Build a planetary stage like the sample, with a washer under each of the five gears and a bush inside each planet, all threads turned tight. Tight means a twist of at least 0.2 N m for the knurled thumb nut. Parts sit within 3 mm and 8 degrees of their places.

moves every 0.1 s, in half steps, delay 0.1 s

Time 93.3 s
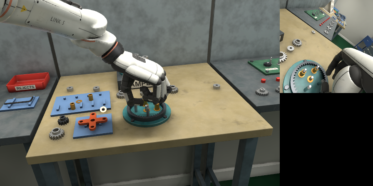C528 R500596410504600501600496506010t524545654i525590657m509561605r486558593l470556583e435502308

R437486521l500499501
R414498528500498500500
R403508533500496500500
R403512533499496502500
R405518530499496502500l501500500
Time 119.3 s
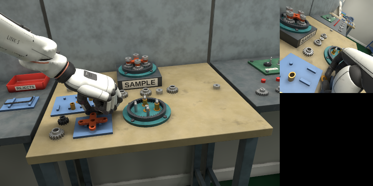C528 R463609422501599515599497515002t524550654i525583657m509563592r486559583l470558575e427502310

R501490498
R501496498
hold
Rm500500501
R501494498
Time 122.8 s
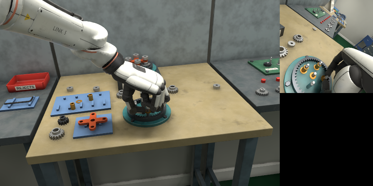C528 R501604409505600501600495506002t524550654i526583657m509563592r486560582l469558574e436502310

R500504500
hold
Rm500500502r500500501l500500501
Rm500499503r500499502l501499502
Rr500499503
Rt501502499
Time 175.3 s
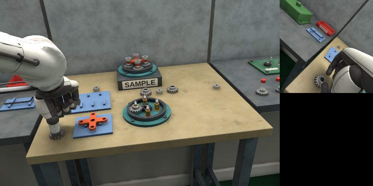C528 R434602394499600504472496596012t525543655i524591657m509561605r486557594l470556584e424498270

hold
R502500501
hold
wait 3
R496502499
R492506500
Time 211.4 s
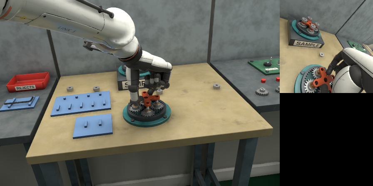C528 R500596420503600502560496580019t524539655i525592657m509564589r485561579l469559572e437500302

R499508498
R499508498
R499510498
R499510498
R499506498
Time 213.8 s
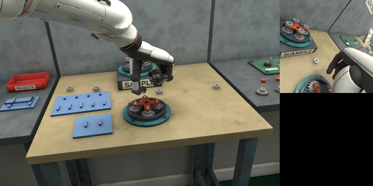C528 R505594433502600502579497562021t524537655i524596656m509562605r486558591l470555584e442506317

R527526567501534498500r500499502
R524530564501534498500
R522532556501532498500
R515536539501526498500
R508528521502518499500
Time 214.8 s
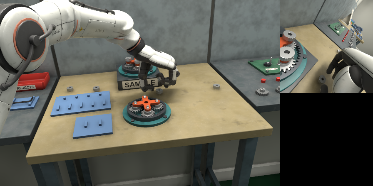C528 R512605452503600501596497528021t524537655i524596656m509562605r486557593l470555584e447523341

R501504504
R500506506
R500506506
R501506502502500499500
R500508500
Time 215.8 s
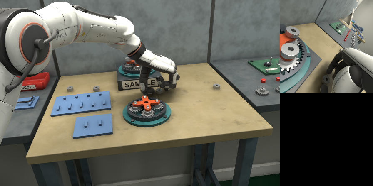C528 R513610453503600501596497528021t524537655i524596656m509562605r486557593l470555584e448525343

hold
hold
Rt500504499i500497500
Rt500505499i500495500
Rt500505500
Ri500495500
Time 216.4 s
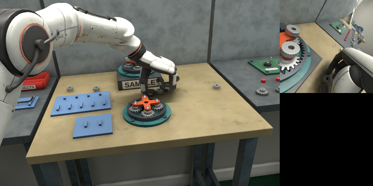C528 R513610453503600501596497528017t524540654i524594656m509562605r486557593l470555584e448525343

Ri500495500
Rt500502500
Rt500503500i501495500
Rt500503500i501495500
Rt500500499i500499499
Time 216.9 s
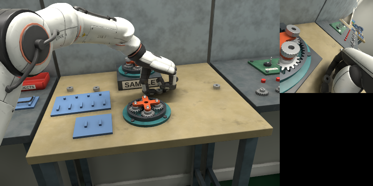C528 R513610453503600501596497528010t524543655i525587657m509562605r486557593l470555584e448525343

Rt501506497i501495497m500500497r500500498l500501498
Rt502512494i502490494m500499495r500500496l501500496
Rt501514494i502487494r500500496l501501496
R496490495m500500495r500500496l501501496
R492472486500502500500t501513495i502486494m500500495r500500496l501501496
R483454469500506500500r500501496
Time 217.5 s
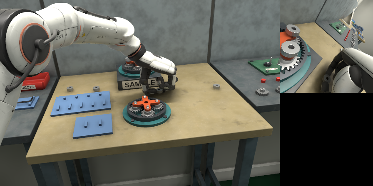C528 R512609453503600501596497528007t525545653i525586656m509561599r486557588l470556579e447524341

R470448444500512500500m500500496r500501496l500501497
R460450424500514500500m500500496r500501496l500501497
R455454413499516498500
R458466416498514499500m500501496r500501496l500501497
R465486435498512501500
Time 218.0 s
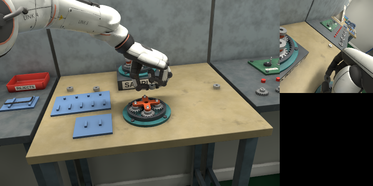C528 R504598438504600502598495518007t525545654i525586656m509561593r486558583l470558575e441512329

R478500456498508501500
R490504478496504501500t501513495m500502498r499502499l500501499
R495502491
hold
hold
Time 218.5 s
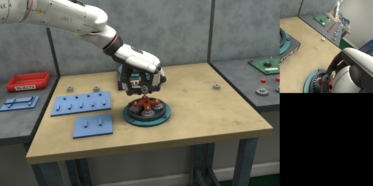C528 R499597427504600501599495512008t525545654i525585656m509564589r486560580l469559572e438507321

hold
R500500500496500501500
R499502502494500502500
R498506501
R499508498
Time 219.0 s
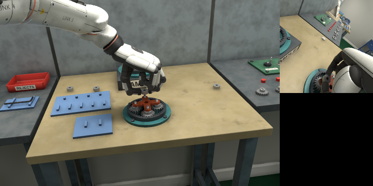C528 R499597428504600498599497512009t525545654i525585656m509564589r486560580l469559572e438508323

R499506498
R499504498
R499502498
R499502498
hold
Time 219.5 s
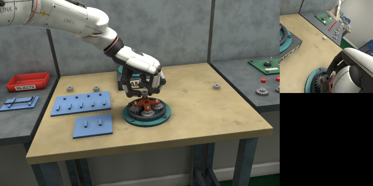C528 R499599428504600498599497512008t524545654i525585656m509564589r486560580l469559572e438509324

hold
R499496498
R499492498
R499492498
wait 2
Rt501508497i502491496
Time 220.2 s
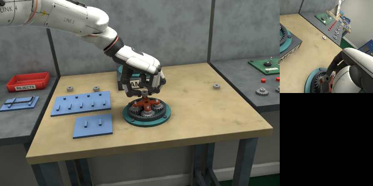C528 R499598428504600498599497512009t524545654i525586656m509564589r486560580l469559572e438509323

Rt500501500i500498500
Rt500499500i500501500
Rt500499500i500502500
Rt500498499i500502499
Rt500498499i500502499
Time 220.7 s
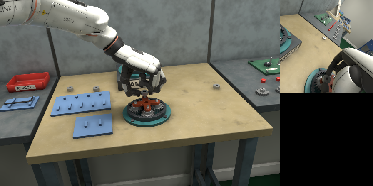C528 R499598428504600498599497512012t524543654i525588657m509564589r486560580l469559572e438508323

Rt500496500i499505500m500499505r500499502l501498503
Rt500498500m500498510r500499505l500499505
Rt500499501m500498512r501496507l501497508
Rm500499510r500498509
R499500504502500499500m500500507l500500504
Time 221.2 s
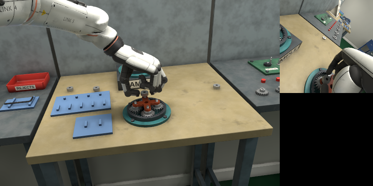C528 R499598428504600498599497512016t524540655i524593656m509562601r486557588l469556580e438508323

R497502519504500501500r499501505l500500502
R489504526r500500503l501500502
R472504518502500501500r500500503l501499503
R469500500
R494496479m500500501
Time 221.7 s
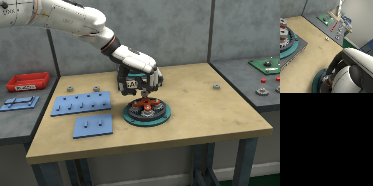C528 R495599433503600500599497512016t524540655i524593657m509562605r486557593l469556584e438510326

R511496466
R509500456
R508500461i501496499
R530498481i501495498
R543498505i501496499
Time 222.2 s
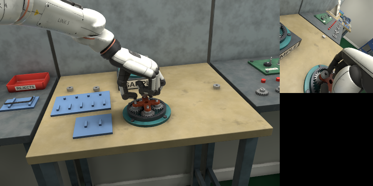C528 R497599424503600501599497512017t524540655i524594657m509562606r486557594l469556584e437506319

R523500523i500499500
R503498532
R505498540t503505499i499501500
R499500535
R462500514t503508498
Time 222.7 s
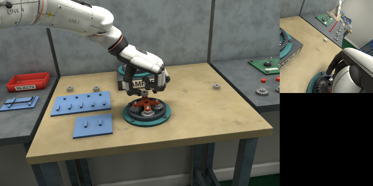C528 R501599432503600501599497512020t524536656i524593656m509562606r486557594l469556584e439510326

R442498491t501505499
R472498473t499500500
R508498461
R510500454i500499500
R508498461t500499500
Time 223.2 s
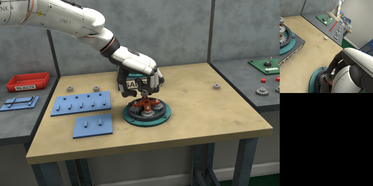C528 R496599428503600501599497512017t524541654i524596657m509562606r486557594l469556584e437508323

R530498481i500495499
R545498504i500496499
R523498523i500499499
R501498533
R503498543i500501500
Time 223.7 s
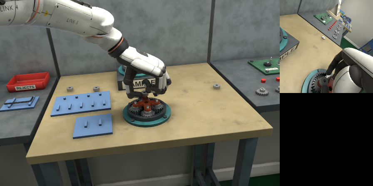C528 R501599427502600501599498512020t521536655i524592656m509562606r486557594l469556584e439508322

R500498537t504506499
R462500514t503507499
R443500489
R471496471t499500500
R506496463
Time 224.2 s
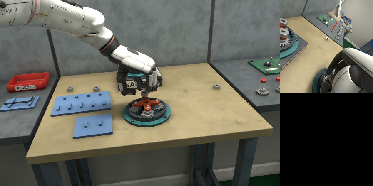C528 R494599432503600501599497512014t525542654i524593656m509562606r486557594l469556584e437510326

R509500456
R508498461t500499500i500496499
R532498481i500495499
R544498502i500496499
R520500521i500499500
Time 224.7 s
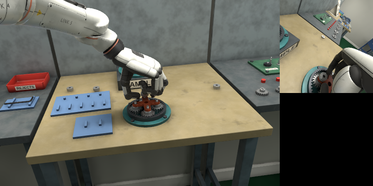C528 R500599425503600501599497512016t524540654i524593657m509562606r486557594l469556584e438506320

R499496534
R505498542i500501500
R499498535t503506499
R463500514t502507499
R443498491
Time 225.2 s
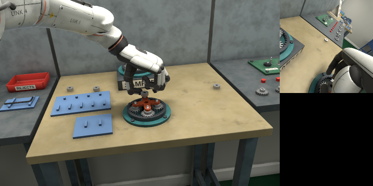C528 R500599433503600500599497512016t525540655i524593657m509562606r486557594l469556584e440511327

R472498473t499500500
R506498463
R508500454t499498500
R510498460t500499500i500496499
R532496481i500494499
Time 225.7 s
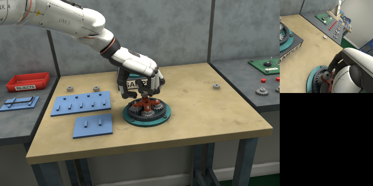C528 R496599426503600501599497512018t524541655i524597657m509562606r486557594l469556584e437507321

R545498504i500496499
R523500523i500499500
R501498533i500501500
R503498543
R499500535t504506499
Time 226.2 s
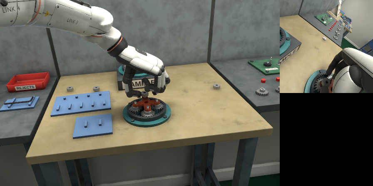C528 R501599430502600501599498512021t522535656i524592657m509562606r486557594l469556584e439509323

R462500514t503508498
R443498489
R471496471t499500500
R506498463
R509500456t499498500
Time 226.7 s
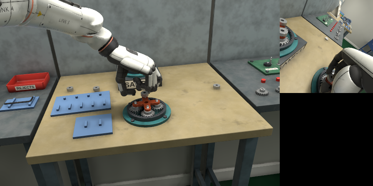C528 R496599429503600501599497512016t524542654i524596657m509562606r486557594l469556584e437508323

R508498461i500496499
R530498481t500499500
R543498505i500496499
R523498523i500499500
R501496533i500501500
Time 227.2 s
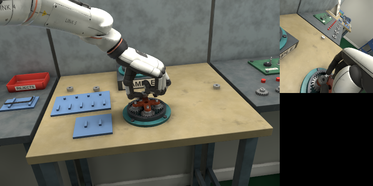C528 R501599427502600501599498512019t521536655i524592656m509562606r486557594l469556584e439508322

R505498542t503504500i500501500
R499498535t504506499
R462500513t503508499
R442498491t501505499
R472498473t499500500
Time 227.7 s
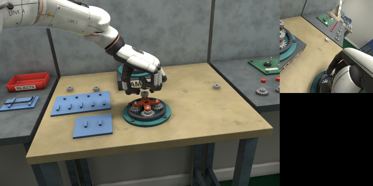C528 R495599432503600501599497512014t525542655i524593657m509562606r486557594l469556584e437510326

R506498463t499498500
R508500454
R508498461i500496499
R532498481
R543498505i500496499
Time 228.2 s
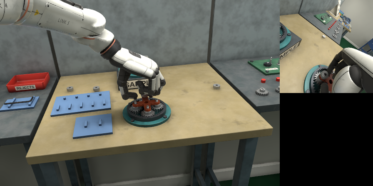C528 R499599425503600501599497512016t524540655i524593656m509562606r486557594l469556584e438506320

R523498523i500499500
R501496533i500501500
R505498542t503504499i500501500
R508498529t504506499
R491498490t503507498
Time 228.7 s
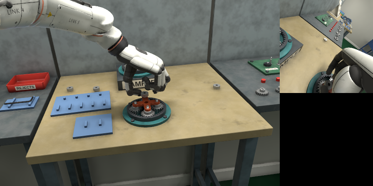C528 R502599432503600500599497512020t524536656i524593656m509562606r486557594l469556584e439510326

R476498465t501506498
R482496474t499504499
R495498489
Rt499499501
R499500498t499498501
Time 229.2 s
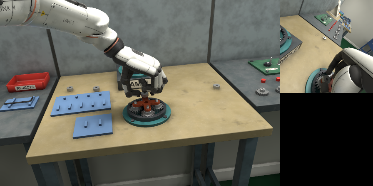C528 R499599428503600501599497512014t525543654i524593656m509562606r486557594l469556584e438508322

hold
hold
R496498509
R494498524
R480498524
R466498512
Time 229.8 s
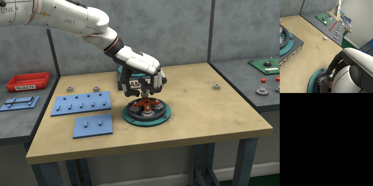C528 R498599431503600501599497512015t525541655i524593656m509562606r486557594l469556584e438509325

R480496489
R509498471
R514498459
R506498453
R518498468i500495499
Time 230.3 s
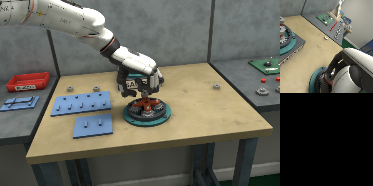C528 R496599427503600501599497512018t525541655i524597658m509562606r486557594l469556584e437507320

R543498492500502500500i500494499
R535500515i500498500
R508500529
R500498537t502503499i500501500
R509500541
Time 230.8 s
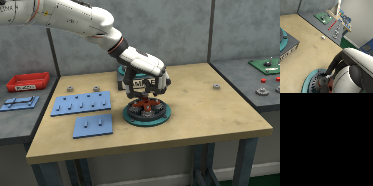C528 R501599428502600501599498512019t522536656i524592657m509562606r486557594l469556584e439508323

R484498525t503506498
R444498501t502506498
R451496480t501502500
R493498467t500499501
R514500459
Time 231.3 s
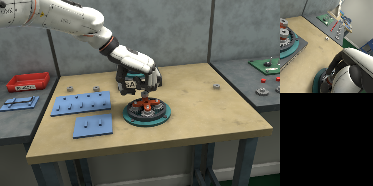C528 R494599432503600501599497512015t525542654i524593657m509562606r486557594l469556584e437509325

R506498453t499499500
R516498469i500495499
R543498492i500495498
R537500515
R508498529i500500499
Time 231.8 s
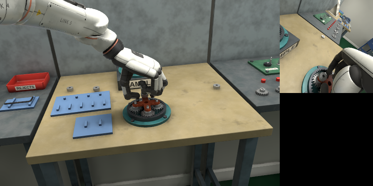C528 R500599425503600501599497512016t524540655i524593657m509562606r486557594l469556584e438507320

R500496537i500501501
R507498542t504505499
R482500526t504507498
R444500501
R453498480t500501500
